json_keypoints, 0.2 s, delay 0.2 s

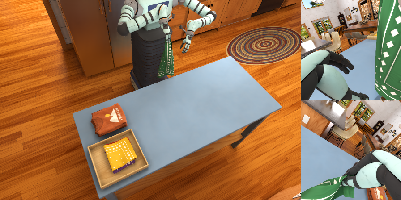R 482 -121 1181, 24 6 -97, 92 -32 21, 0, tips 13 36 105, 17 44 106, 4 39 105. L 474 26 1041, 8 -54 -84, -93 26 -26, 55, tips 13 -5 105, 18 -73 105, 3 -73 105. Base. Camera 1439 -755 2098, -50 27 -82, 44 90 3
{"right": {"points": [453.0, -128.6, 1297.3, 472.8, -117.8, 1179.0, 491.2, -124.2, 1183.2], "thumb": [13.2, 36.2, 105.3], "index": [17.4, 44.5, 106.1], "middle": [3.6, 38.8, 105.3]}, "left": {"points": [464.8, 91.4, 1141.6, 439.3, 36.1, 1031.6, 509.4, 16.4, 1051.0], "thumb": [12.5, -5.3, 104.7], "index": [18.0, -73.0, 105.1], "middle": [3.2, -73.3, 104.8]}, "base": [0.0, 0.0, 0.000]}

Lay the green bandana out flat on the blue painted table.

{"right": {"points": [453.0, -128.4, 1297.4, 472.7, -117.7, 1179.1, 491.2, -124.1, 1183.3], "thumb": [14.6, 56.4, 97.1], "index": [16.3, 28.0, 98.7], "middle": [3.9, 33.3, 102.2]}, "left": {"points": [463.2, 111.5, 1143.1, 437.4, 51.1, 1035.8, 508.7, 34.4, 1054.7], "thumb": [12.7, -4.7, 104.3], "index": [17.9, -73.4, 105.9], "middle": [3.3, -73.4, 104.8]}, "base": [0.1, 0.1, 0.000]}
